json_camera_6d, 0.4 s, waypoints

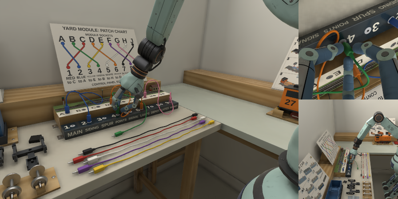R -119 28 690, -51 79 35, -85 -52 -7, 18, tips 0 -17 147, 15 8 147, -15 9 147. Base. Camera 326, 4 -94 -33
{"arm": {"position": [-0.119, 0.028, 0.690], "rotation": [-0.128, 0.329, -0.936, -0.852, -0.520, -0.066], "gripper": 0.018, "thumb": [0.000, -0.017, 0.147], "index": [0.015, 0.008, 0.147], "middle": [-0.015, 0.009, 0.147]}, "base": [0.000, 0.000, 0.000]}

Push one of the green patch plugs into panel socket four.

{"arm": {"position": [-0.124, 0.020, 0.689], "rotation": [-0.132, 0.319, -0.939, -0.956, -0.290, 0.036], "gripper": 0.018, "thumb": [0.000, -0.017, 0.146], "index": [0.014, 0.009, 0.147], "middle": [-0.015, 0.009, 0.147]}, "base": [0.000, 0.000, 0.000]}
